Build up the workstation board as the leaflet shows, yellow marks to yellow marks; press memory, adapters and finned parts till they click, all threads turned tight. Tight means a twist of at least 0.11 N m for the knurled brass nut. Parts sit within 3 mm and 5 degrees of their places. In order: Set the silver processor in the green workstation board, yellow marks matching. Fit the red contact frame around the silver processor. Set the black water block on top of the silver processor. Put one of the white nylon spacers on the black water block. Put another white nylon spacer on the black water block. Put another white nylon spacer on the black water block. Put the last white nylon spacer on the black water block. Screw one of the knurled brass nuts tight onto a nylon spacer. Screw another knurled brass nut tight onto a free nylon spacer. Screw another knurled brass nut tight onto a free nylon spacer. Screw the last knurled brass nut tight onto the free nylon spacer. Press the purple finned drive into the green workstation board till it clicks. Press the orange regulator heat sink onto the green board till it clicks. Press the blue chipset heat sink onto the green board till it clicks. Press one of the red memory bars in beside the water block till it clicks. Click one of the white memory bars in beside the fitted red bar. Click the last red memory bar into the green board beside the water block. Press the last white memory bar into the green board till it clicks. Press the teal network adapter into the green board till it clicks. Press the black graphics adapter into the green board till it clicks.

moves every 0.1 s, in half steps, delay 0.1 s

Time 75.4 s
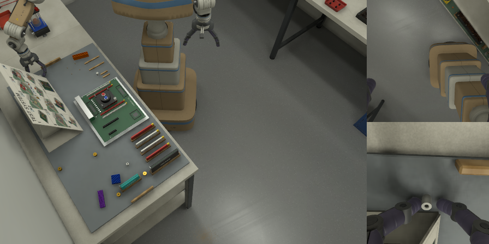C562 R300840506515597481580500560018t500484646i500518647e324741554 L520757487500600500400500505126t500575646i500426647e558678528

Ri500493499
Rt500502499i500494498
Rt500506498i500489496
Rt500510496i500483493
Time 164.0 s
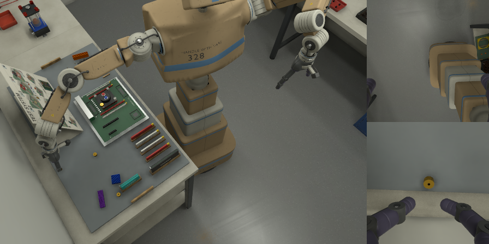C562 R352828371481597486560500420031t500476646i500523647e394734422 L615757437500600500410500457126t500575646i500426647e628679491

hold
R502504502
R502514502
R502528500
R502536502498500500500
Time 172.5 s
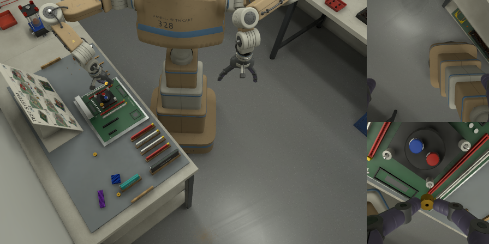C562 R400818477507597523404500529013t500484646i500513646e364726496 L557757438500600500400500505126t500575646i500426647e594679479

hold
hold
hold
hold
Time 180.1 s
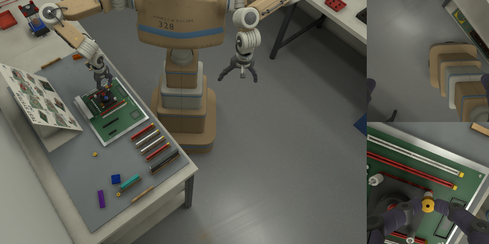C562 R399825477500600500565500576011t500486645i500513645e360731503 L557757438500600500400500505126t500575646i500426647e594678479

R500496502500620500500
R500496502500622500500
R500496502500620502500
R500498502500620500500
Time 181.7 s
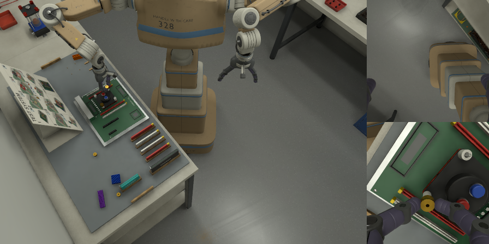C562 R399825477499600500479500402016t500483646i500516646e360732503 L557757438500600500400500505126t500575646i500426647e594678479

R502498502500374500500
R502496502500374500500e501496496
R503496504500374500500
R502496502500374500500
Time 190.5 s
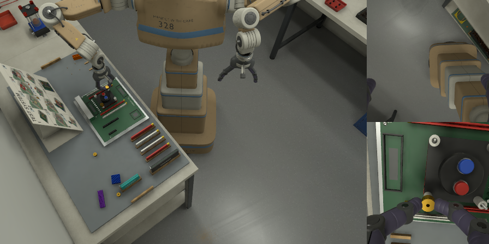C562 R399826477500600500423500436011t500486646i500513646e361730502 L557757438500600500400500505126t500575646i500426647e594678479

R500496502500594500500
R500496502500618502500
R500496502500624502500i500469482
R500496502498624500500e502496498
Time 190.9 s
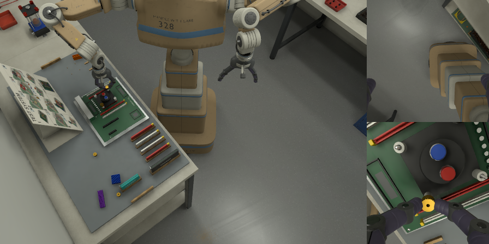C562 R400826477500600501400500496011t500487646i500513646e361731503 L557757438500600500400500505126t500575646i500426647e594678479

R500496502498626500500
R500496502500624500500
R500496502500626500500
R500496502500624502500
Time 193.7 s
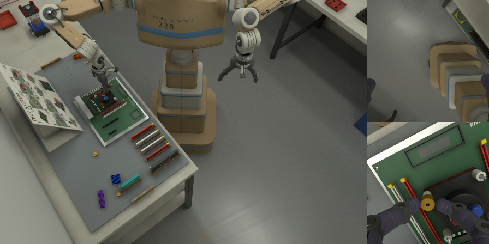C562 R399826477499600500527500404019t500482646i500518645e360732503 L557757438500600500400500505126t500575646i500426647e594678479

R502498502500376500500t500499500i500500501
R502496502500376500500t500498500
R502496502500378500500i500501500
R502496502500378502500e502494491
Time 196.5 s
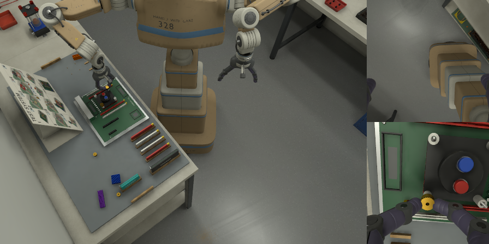C562 R399826477500600500421500439011t500485645i500513645e360731503 L557757438500600500400500505126t500575646i500426647e594678479

R504496499498620500500
R504496499498626500500
R504496497500624500500
R502496498500626500500
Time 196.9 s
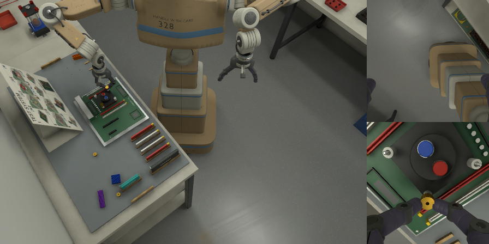C562 R399826478500600500402500517011t500486645i500512645e360731503 L557757438500600500400500505126t500575646i500426647e594678479

R502496498498624500500e500498498
R500496498498626502500
R500496498500626502500
R498496498500624500500
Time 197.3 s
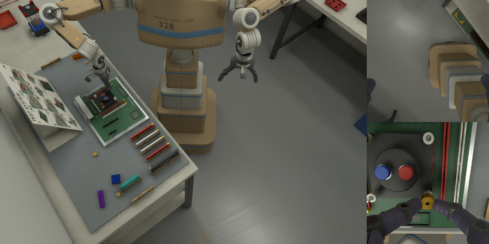C562 R400826478500600500451500587011t500486645i500512645e361731502 L557757438500600500400500505126t500575646i500426647e594678479

R498496500498626500500
R496496501498624502500e501496496
R496496503500626502500
R496496503500626500500
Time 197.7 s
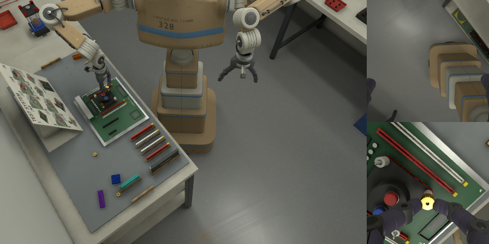C562 R400826477500600500538500593011t500486645i500513646e361731503 L557757438500600500400500505126t500575646i500426647e594678479

R497496505500624500500
R497496505500626500500
R497496507500626500500e500498500
R499496506500624500500
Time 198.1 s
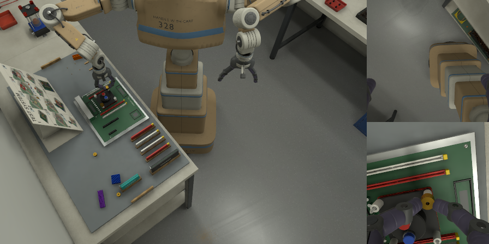C562 R400826477500600499596500529011t500486645i500513646e360732503 L557757438500600500400500505126t500575646i500426647e594678479

R499496506502626500500
R501496508502626500500
R501496508502626500500e505498493
R503496507500624500500
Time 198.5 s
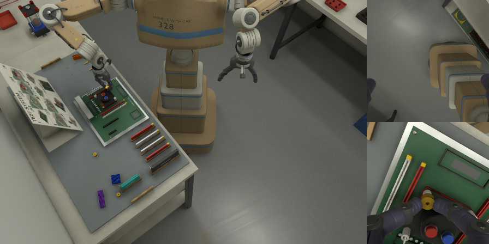C562 R399826477500600499582500443011t500486645i500513646e360732503 L557757438500600500400500505126t500575646i500426647e594678479

R503496507500624500500
R505496507500626500500
R505494505502624500500
R507494505502616500500t500516493i500476488
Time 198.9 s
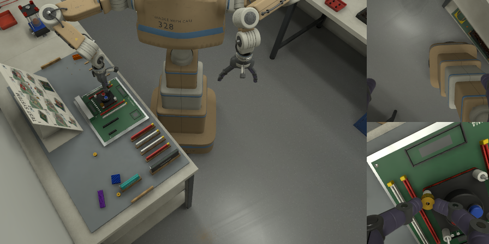C562 R399826477499600499507499400011t500486645i500513646e360732503 L557757438500600500400500505126t500575646i500426647e594678479

R507496503500576500500t500505498i500491497e501494494
R507496503498524498500t500499500i500501500
R506496501500460498500t500497500i500502500
R504496501500408500500
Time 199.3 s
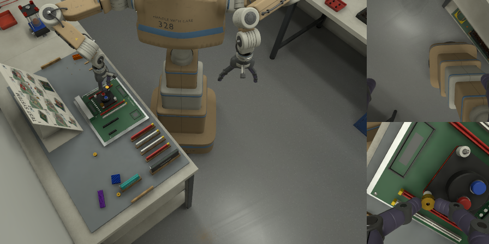C562 R399826477499600499468499405015t500484645i500515647e360732503 L557757438500600500400500505126t500575646i500426647e594678479

R502496502500380500500i500500499
R500498502500374500500
R500498502500376500500t500501500
R502496502500376500500e503494493
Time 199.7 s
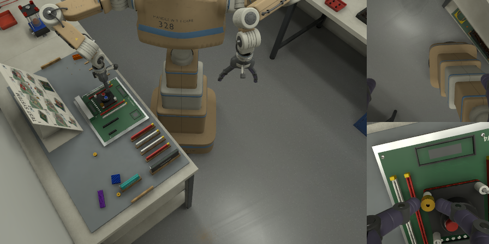C562 R399826477500600500550500413017t500483645i500516646e360732504 L557757438500600500400500505126t500575646i500426647e594678479

R503496504500378502500
R502498502500374502500
R502498502500374500500
R500498502500374500500
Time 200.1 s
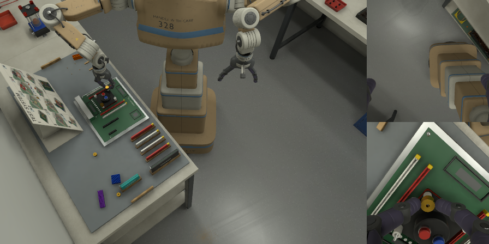C562 R400826477499600500599501483017t500483645i500516646e361732503 L557757438500600500400500505126t500575646i500426647e594678479

R500498502500374500500e501494496
R502496502500376500500
R502496502500378500500
R502498502500378500500
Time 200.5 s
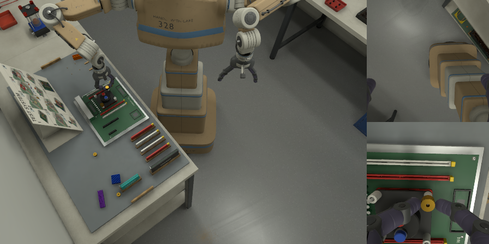C562 R399826477500600500574500568017t500483645i500516646e360731503 L557757438500600500400500505126t500575646i500426647e594678479

R500498502500378500500
R502496502500374500500e499494496
R502496502500376500500
R502496502498374500500
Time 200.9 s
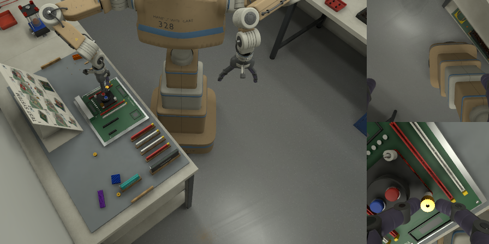C562 R399826477500600500495500600017t500483645i500516646e360731503 L557757438500600500400500505126t500575646i500426647e594678479

R501498504500376500500i500501500
R501498504500374500500e501494496
R502498502500376500500
R502496502500378500500
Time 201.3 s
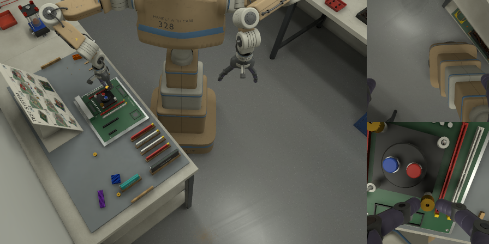C562 R399826477500600500418500557018t500483645i500517646e361731502 L557757438500600500400500505126t500575646i500426647e594678479

R500496502500378500500
R500498502500376500500t500503501i500497501
R500498502500378500500e501496496
R502496502500384500500t500498501i500496501
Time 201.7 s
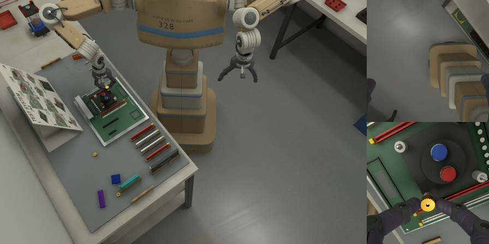C562 R399826477500600500404500472016t500484646i500517646e361731502 L557757438500600500400500505126t500575646i500426647e594678479

R502496502500426500500t500501499i500499499
Rt500510495i500486494
Rt500519492i500475488
R502498502500500500500t500520491i500472485
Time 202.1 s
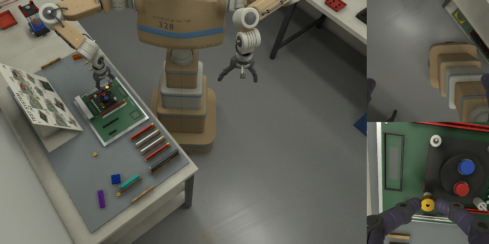C562 R399826477500600500425500434013t500485645i500514646e361730502 L557757438500600500400500505126t500575646i500426647e594678479

Rt500520491i500472485
R500496502i500471485
R500496502498508500500t500522488i500468481
R500496502498550500500t500525487i500465479
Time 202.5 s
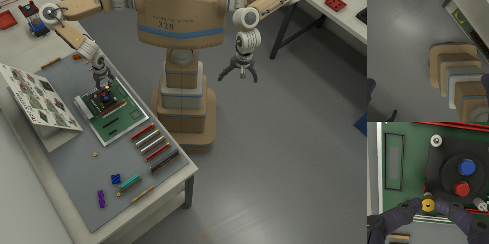C562 R399826477500600500425500434011t500486645i500513646e361730502 L557757438500600500400500505126t500575646i500426647e594678479

R500496502500596500500t500526486i500464478
R500496502500618500500i500463477e501496496
R500496502500624500500
R500496502500626500500
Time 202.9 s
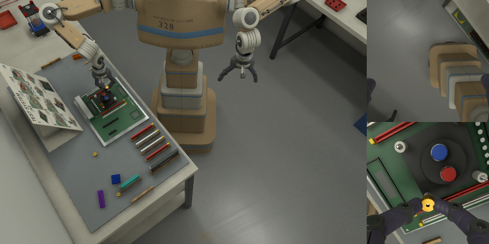C562 R399826477500600500400500495010t500487645i500513646e361731502 L557757438500600500400500505126t500575646i500426647e594678479

R500496502500626500500
R500496502500624500500
R500496502500622500500e500496498
R500496502500626500500
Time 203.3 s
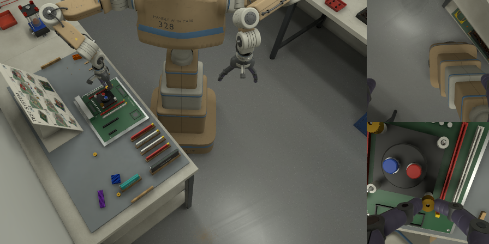C562 R399826477500600500434500575010t500487645i500513646e360731503 L557757438500600500400500505126t500575646i500426647e594678479

R500496502500624500500
R501496504500624500500
R501496504500618500500
R501496504500600500500
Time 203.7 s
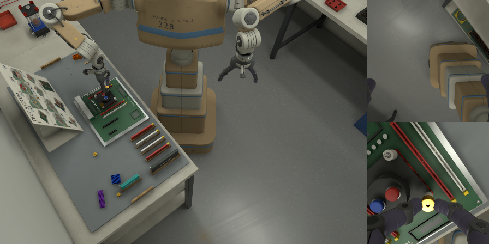C562 R399826477500600499517501599010t500487645i500513646e360732504 L557757438500600500400500505126t500575646i500426647e594678479

R501496504500580500500e501494496
R500496502500564500500
R500496502500562500500
R501496504500562500500
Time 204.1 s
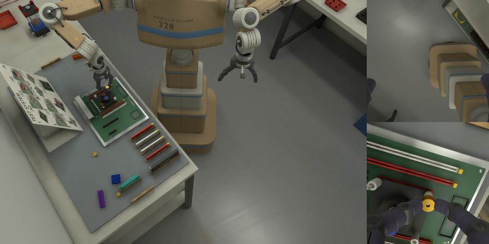C562 R399826477500600499567501574010t500487645i500513646e360731504 L557757438500600500400500505126t500575646i500426647e594678479

R501496504500564500500
R501496504502562500500
R501496504502562500500
R501496504500562500500
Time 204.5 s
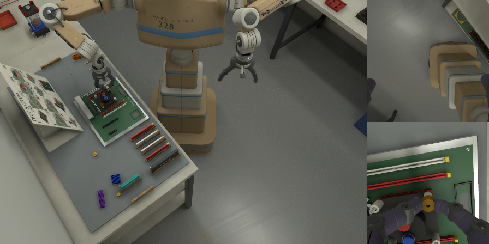C562 R399826477500600499593500536010t500487645i500513646e360732504 L557757438500600500400500505126t500575646i500426647e594678479

R501496504500562500500
R503496504500562500500
R503496504500562500500
R503496504500562500500e499496496
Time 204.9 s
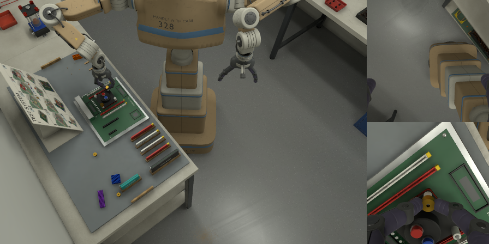C562 R399826477500600499600500492010t500487645i500513646e360732504 L557757438500600500400500505126t500575646i500426647e594678479

R500496502500562500500
R502496502500562500500
R503496504500562500500
R503496504500562500500
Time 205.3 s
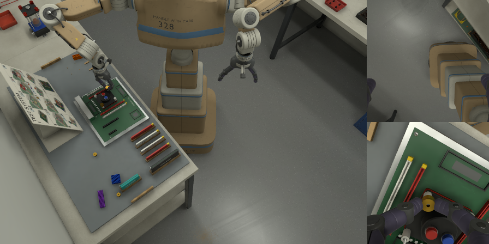C562 R399826477499600499586500449010t500487645i500513646e360732503 L557757438500600500400500505126t500575646i500426647e594678479

R500496502500562500500
R500496502500562500500
R502496502500562500500e501492494
R502496502500564500500
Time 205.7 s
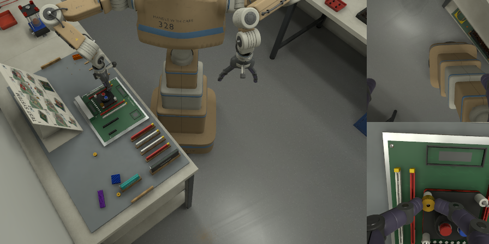C562 R399826477499600499555500417010t500487645i500513646e360733503 L557757438500600500400500505126t500575646i500426647e594678479

R502496502500564500500
R502496502500562500500
R500496502500562500500
R500496502500562500500
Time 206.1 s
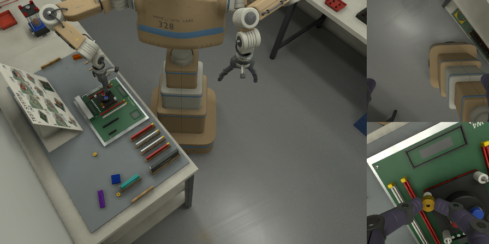C562 R399826477499600500513500401010t500487645i500513646e361732503 L557757438500600500400500505126t500575646i500426647e594678479

R502496502498560500500
R502496502498538500500
hold
R500496502500502500500
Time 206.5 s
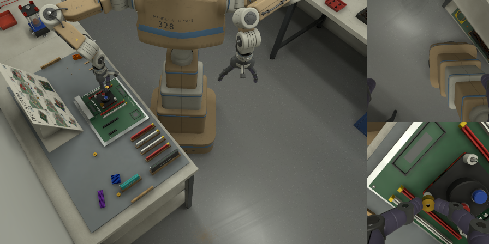C562 R399826477499600499480499402010t500487645i500513646e360733503 L557757438500600500400500505126t500575646i500426647e594678479

hold
Rt500520490i500471484
Rt500507497i500489496
Rt500499500i500501500
Rt500497500i500503500
Rt500496500i500504500
hold
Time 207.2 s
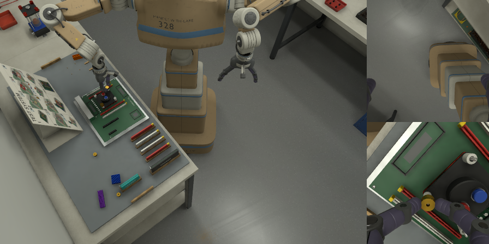C562 R399826477499600499480499402016t500484645i500516646e360733503 L557757438500600500400500505126t500575646i500426647e594678479

hold
Rt500498500i500502500
R502496502500492500500
R502496502500452500500
R502496502500408500500
